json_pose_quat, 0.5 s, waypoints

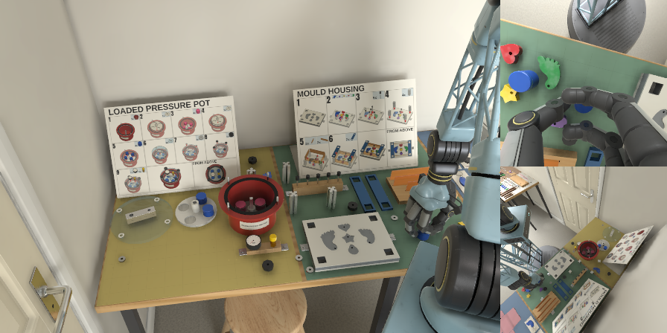R 189 -420 32, -3 10 -99, 65 76 6, 44, tips 0 -35 176, 30 -20 143, 0 33 178, -30 -20 143. Camera 137 536 974, 43 -64 -64, -85 -53 -4
{"arm": {"position": [0.189, -0.420, 0.032], "rotation": [0.033, -0.343, -0.938, -0.043], "gripper": 0.044, "thumb": [0.000, -0.035, 0.176], "index": [0.030, -0.020, 0.143], "middle": [0.000, 0.033, 0.178], "ring": [-0.030, -0.020, 0.143]}}

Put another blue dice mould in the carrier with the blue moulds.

{"arm": {"rotation": [0.031, -0.343, -0.938, -0.045], "gripper": 0.016, "thumb": [0.000, -0.024, 0.176], "middle": [0.000, 0.022, 0.178], "ring": [-0.030, -0.021, 0.143]}}
